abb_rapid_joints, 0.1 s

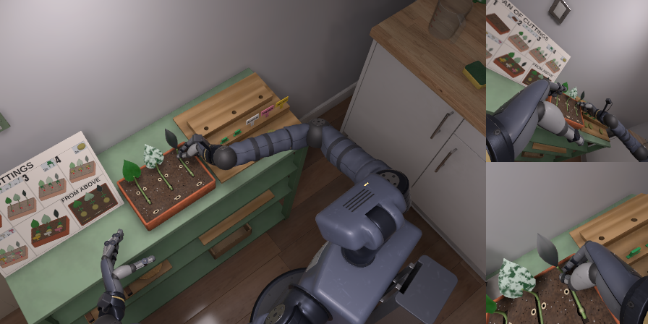R joints 65 23 -74 89 20 -74 143, 694 -46 80, 55 55 -63, 57 -80 -19, 0, tips 15 35 124, 17 51 125, 6 44 67, -10 42 60, -21 40 55. L joints 27 26 29 102 87 -93 44, 516 303 254, 1 -98 -19, -100 -2 6, 96, tips 15 12 123, 21 -106 124, 4 -106 125, -13 -107 122, -28 -104 102. Torso joints 616. Base. Camera 56 451 1480, 29 -38 -88, -78 -63 2
T_ROB_R: MoveAbsJ [65.4,23.1,-73.9,89.1,19.5,-74.1,143.2], vmax, fine, tool0;
T_ROB_R: g_MoveTo 0.0;
T_ROB_R: Set_thumb [15.1,35.5,124.2];
T_ROB_R: Set_index [16.6,51.2,125.4];
T_ROB_R: Set_middle [6.2,44.3,67.3];
T_ROB_R: Set_ring [-10.1,41.8,59.9];
T_ROB_R: Set_little [-21.4,40.4,54.5];
T_ROB_L: MoveAbsJ [27.4,26.0,29.4,101.9,87.2,-92.8,44.5], vmax, fine, tool0;
T_ROB_L: g_MoveTo 96.0;
T_ROB_L: Set_thumb [15.0,12.0,123.1];
T_ROB_L: Set_index [21.1,-105.7,124.2];
T_ROB_L: Set_middle [4.0,-106.2,125.3];
T_ROB_L: Set_ring [-12.6,-106.9,121.5];
T_ROB_L: Set_little [-28.1,-104.4,102.2];
Set_torso [615.9];
Set_base [0.0,0.0,0.0];

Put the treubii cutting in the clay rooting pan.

T_ROB_R: MoveAbsJ [65.2,23.0,-73.9,88.8,19.3,-73.8,143.3], vmax, fine, tool0;
T_ROB_R: Set_thumb [16.7,41.8,122.3];
T_ROB_R: Set_index [16.8,51.1,124.4];
T_ROB_R: Set_middle [6.2,44.3,67.4];
T_ROB_R: Set_ring [-10.6,42.1,59.3];
T_ROB_R: Set_little [-20.9,40.4,54.6];
